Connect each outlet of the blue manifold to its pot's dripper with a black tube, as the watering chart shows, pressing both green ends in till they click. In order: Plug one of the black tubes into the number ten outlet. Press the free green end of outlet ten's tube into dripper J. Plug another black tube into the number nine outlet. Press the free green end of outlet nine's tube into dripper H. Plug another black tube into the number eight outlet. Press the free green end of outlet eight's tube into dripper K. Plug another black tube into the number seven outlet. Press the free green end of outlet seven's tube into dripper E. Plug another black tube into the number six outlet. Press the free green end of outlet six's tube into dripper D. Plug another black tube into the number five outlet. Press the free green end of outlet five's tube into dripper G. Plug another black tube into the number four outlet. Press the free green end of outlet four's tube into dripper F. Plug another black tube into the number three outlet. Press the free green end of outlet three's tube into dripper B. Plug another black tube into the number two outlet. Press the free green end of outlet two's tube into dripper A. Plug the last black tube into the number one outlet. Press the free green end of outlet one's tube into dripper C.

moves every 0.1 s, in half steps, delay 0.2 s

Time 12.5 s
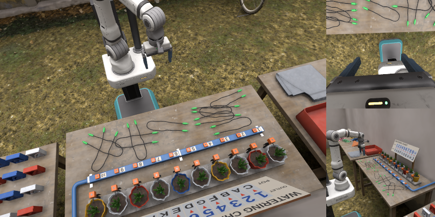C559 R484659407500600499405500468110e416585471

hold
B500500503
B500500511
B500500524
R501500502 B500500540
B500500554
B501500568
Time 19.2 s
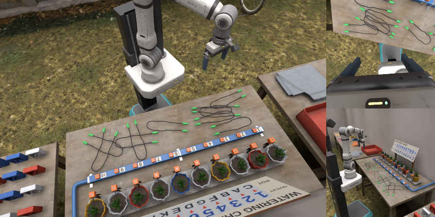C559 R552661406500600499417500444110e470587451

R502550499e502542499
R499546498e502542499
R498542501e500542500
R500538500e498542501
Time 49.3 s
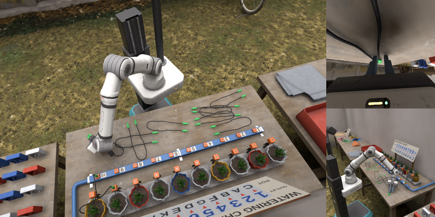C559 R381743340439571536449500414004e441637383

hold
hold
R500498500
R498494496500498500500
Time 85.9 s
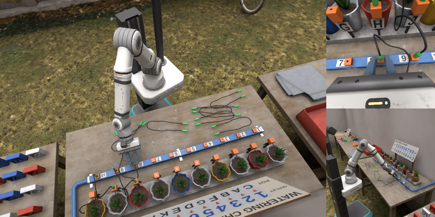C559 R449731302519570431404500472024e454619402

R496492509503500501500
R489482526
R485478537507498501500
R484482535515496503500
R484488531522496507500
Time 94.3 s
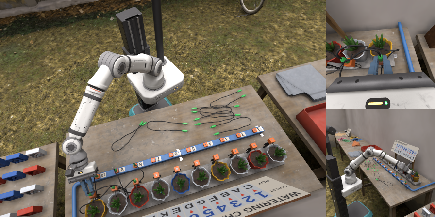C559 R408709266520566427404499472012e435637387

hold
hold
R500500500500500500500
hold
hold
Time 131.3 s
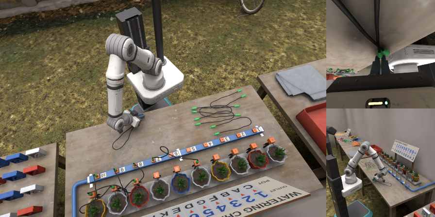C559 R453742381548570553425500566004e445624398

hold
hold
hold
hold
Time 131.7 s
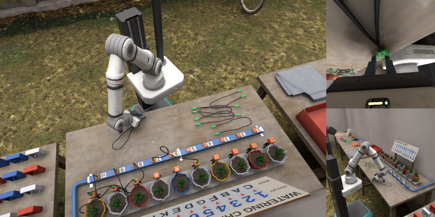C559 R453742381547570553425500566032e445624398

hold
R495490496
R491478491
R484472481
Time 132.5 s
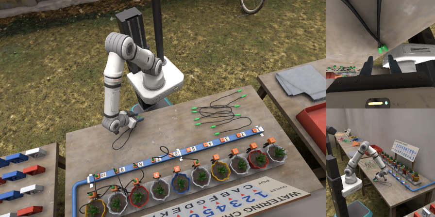C559 R448737375548570553425500566040e444623399

hold
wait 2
R501500502500500500479
R505502504
R506502508
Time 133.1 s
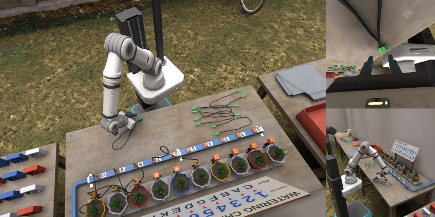C559 R448737376548570553425500566035e444623399

R507502510
R507500510
R508500507
R508502507
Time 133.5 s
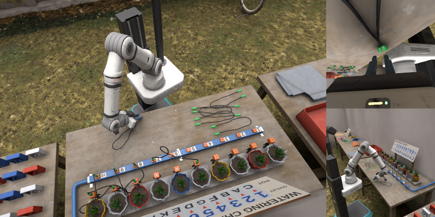C559 R450737377548570553425500566019e445623400

R506502508
R507500510
R507500510500502500500
R508502507
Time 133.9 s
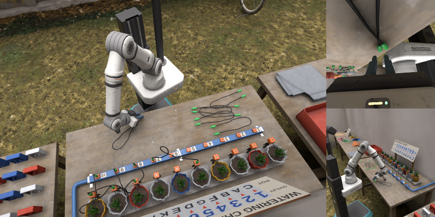C559 R452737379548570553425500566019e446622401

R506502508
R506502508
R505506504
R500510500
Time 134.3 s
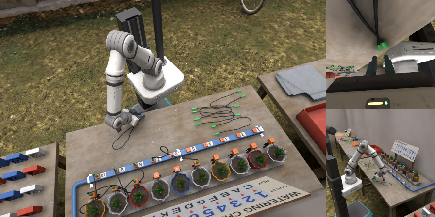C559 R453738381548570553426500567019e446621401

R499512498
R500510500
R500510500
R500512500
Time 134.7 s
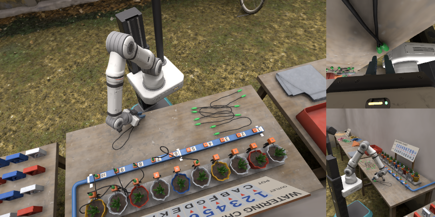C559 R453740381548570553426500567019e446623400

R500510500
R500508500
hold
hold
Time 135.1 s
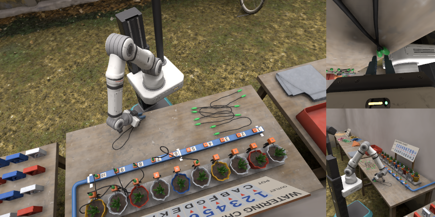C559 R453742381548570553426500567019e445624398

R500500500
hold
hold
R500500500500500500481
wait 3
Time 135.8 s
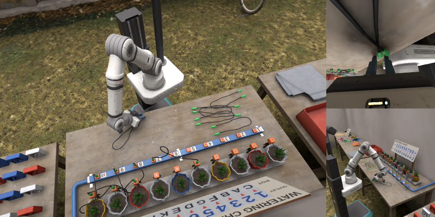C559 R453743381548570553426500567007e445624398

hold
hold
R502498499
R508494498500504500500
R518492495500508500500
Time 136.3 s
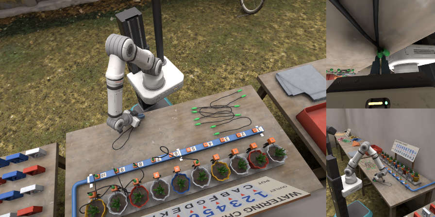C559 R453743381548570553426500567004e445624398

R526494493500510500500
R526500493500510500500
R520504494500508500500
R512504496
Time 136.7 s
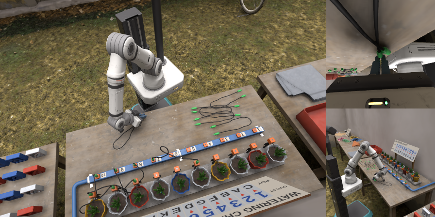C559 R457741380551570550430500571004e447623399

hold
hold
hold
R500500500
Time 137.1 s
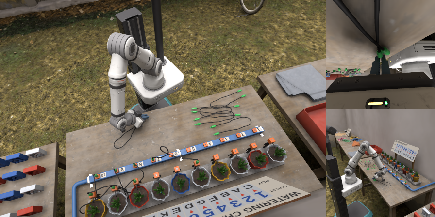C559 R460742379552570549432500573004e447623399

R500500500500500500536
hold
hold
hold
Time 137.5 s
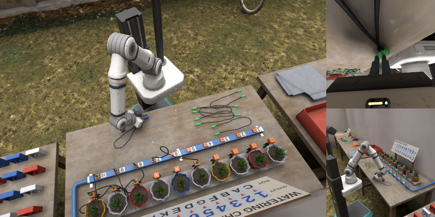C559 R460742379552570549432500573020e447623399

hold
hold
hold
hold
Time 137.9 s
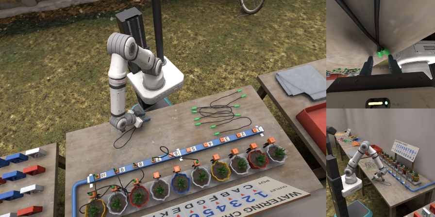C559 R460742379552570549432500573040e447623399

R499494498
R493482495
R484474486
R474474475
R474482475
R485492488
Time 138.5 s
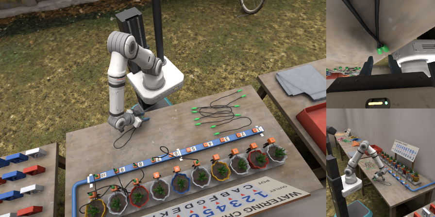C559 R456738376552570549432500573040e447622400

R496498497
hold
hold
hold
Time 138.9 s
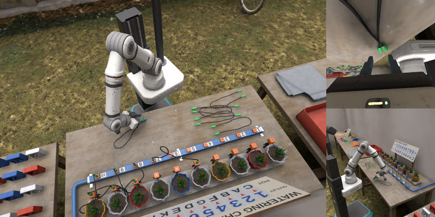C559 R454737374552570549432500573040e446622400

R491498487493496508482
R481494472484490517500
R473492462473484525500
R469494458465480532500
R466494457461478534500
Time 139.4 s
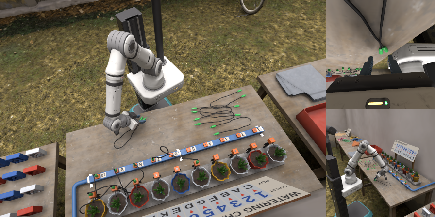C559 R452736370544578545428500569035e449620403

R469494458460478532500
R468496456458478531500
R469498458458478528500
R475502465465482523500
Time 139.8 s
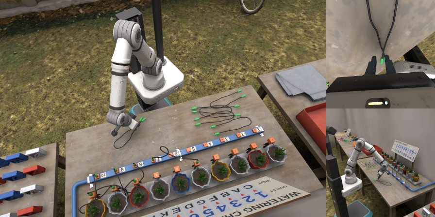C559 R445734360517596524417500556022e456614413

R483512475473486517500
R492526488484492508500
R496536497
R498536501
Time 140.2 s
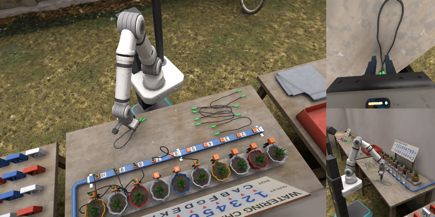C559 R440736353500600501411500545022e458612417

R500528500
R500518500
R501512502
hold
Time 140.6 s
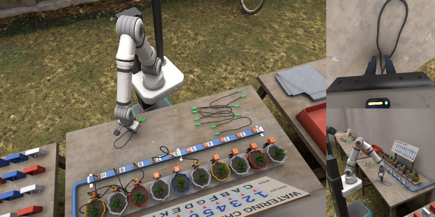C559 R440743353500600500411500545022e456614412

hold
hold
R500500500500500500478
hold
hold
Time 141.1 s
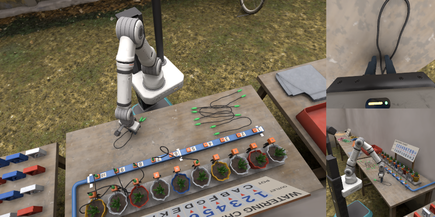C559 R440744353500600500411500545022e456614412

hold
hold
hold
hold
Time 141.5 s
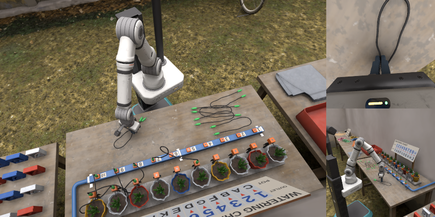C559 R440744353500600500411500545003e456614412

hold
R500490500
R500480500
R500474500
R501468497
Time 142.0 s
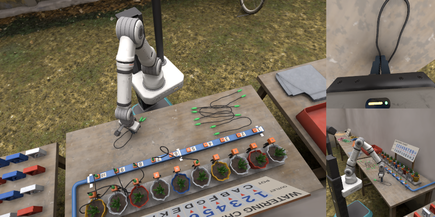C559 R440742353500600500411500545003e457613413

R505458493
R512452489
R529460478
R543476466
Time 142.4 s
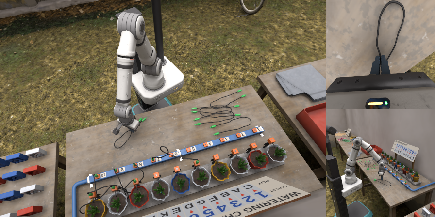C559 R441735352500600500411500545003e459611419

R549496459
R548514462
R534534471
R521544480
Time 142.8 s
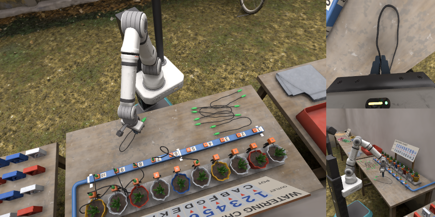C559 R450731345500600500411500545003e462612415

R510542488
R506536495
R503528496
R501522497
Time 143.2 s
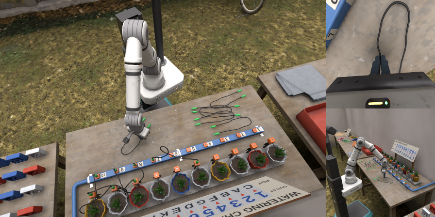C559 R455741341500600500411500545003e462616407

hold
hold
hold
hold
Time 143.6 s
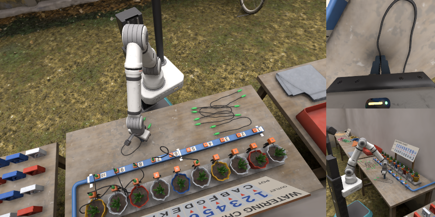C559 R455744341500600500411500545003e462617405

R500500500
hold
R500500500500500500520
hold
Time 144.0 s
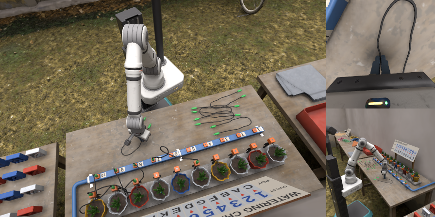C559 R455744341500600500411500545003e462617405

hold
hold
hold
hold
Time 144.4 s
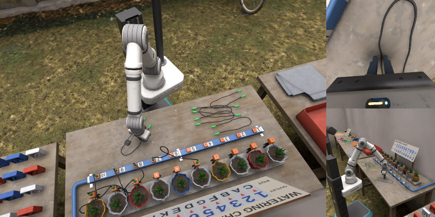C559 R455744341500600500411500545023e462617405

R500494500
R500480500
R500464500
R500452500
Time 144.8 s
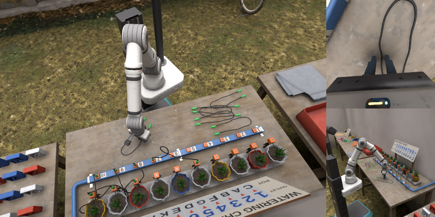C559 R455743341500600500411500545023e462616406

R500456500
R500478500
R500494500
hold
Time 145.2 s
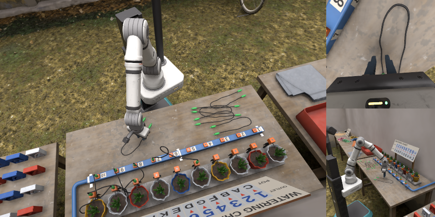C559 R455734341500600500411500545023e463614411

hold
R507498514509500495500
R515496528521500489500
R519496540532500483500
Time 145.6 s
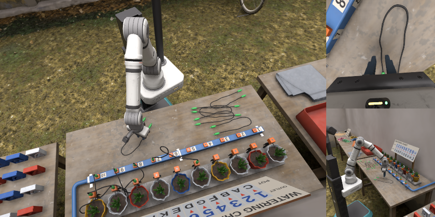C559 R455733342502600503411500545023e463614411

R521496545541500479500
R524494546544500477500
R525496548546500476500
R523498549546500476500
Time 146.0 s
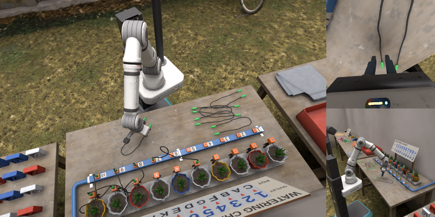C559 R460733351515594530411500545023e461617405

R521502545544500477500
R518506535537500481500
R513510525528500485500
R506506512516500492500
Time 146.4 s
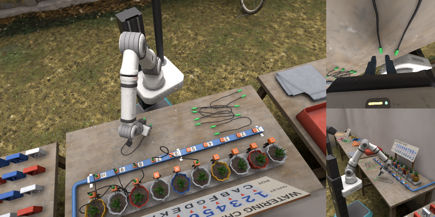C559 R464733360528578556411500545023e458624394

hold
hold
hold
hold
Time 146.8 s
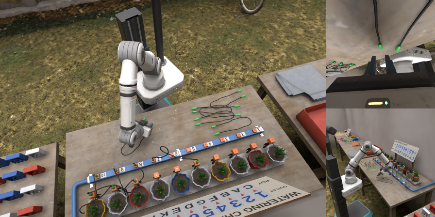C559 R465734363532571563411500545023e457626391

hold
R498522501500496500500
R498540501
R498540501500498500500
R498526501
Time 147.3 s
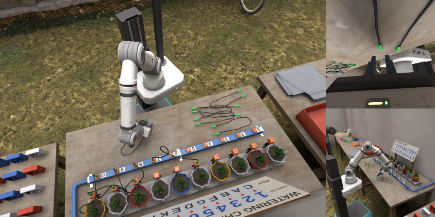C559 R465737363531571564410500544023e457628388

R500516500
R499508498
hold
R500500500
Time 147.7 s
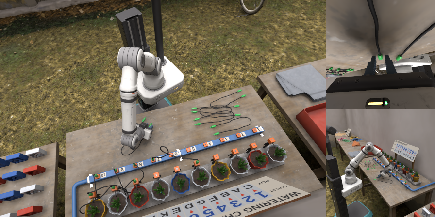C559 R465743363531571564410500543023e457630386

hold
hold
R500500500500500500476
hold
hold
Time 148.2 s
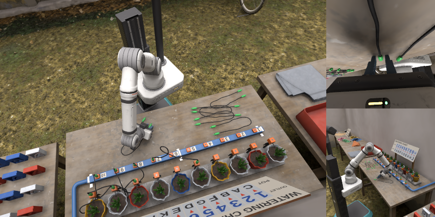C559 R465743363531571564410500543019e457630386

hold
hold
hold
R499494503
R499470503498498501500
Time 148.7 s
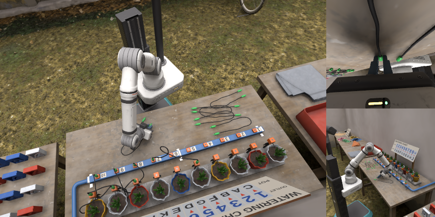C559 R465743363531571564410500543011e457631386

R500440500495496503500
R496408497483488507500
R492386493472480510500
R488378490462474513500
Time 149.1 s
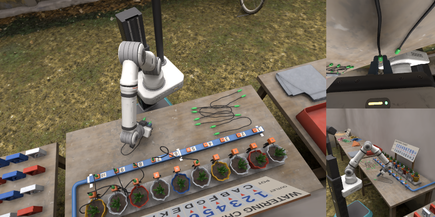C559 R464731362526575560408500539011e459623395

R485378488458472515500
R482378487455472512500
R482376487454470511500
R481376485454470506500
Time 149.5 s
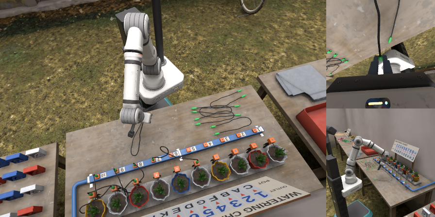C559 R461700359506594532401501517011e465609423

R482376482453470504500
R479376482451470501500
R482372482449470497500
R480372483448470495500
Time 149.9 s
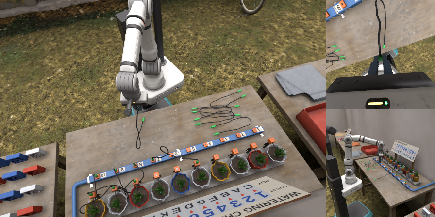C559 R457675356501600501400501496011e467605448

R480372483449468493500
R477372485450468490500
R472372490450470486500
R465374502451470483500
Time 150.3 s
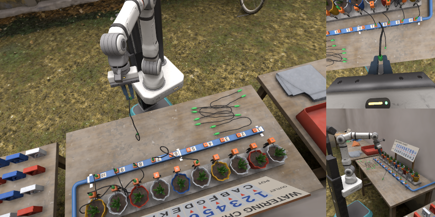C559 R452647353511593465404500472011e471605463

R454388519454470481500
R441438547464476483500
R433496566475482486500
R447558559487490493500
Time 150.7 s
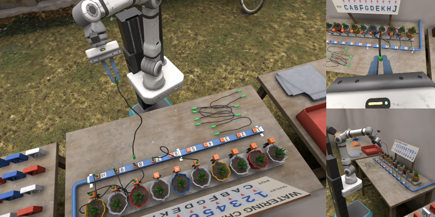C559 R440625360534573440413500451011e477606465

R467606537496498497500
R487630518
R497632508
R509630495
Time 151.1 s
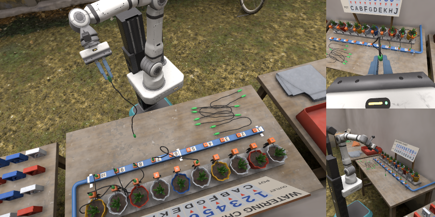C559 R434644367537569438414500449011e483607465

R520628487
R535622477
R550612467
R564600458
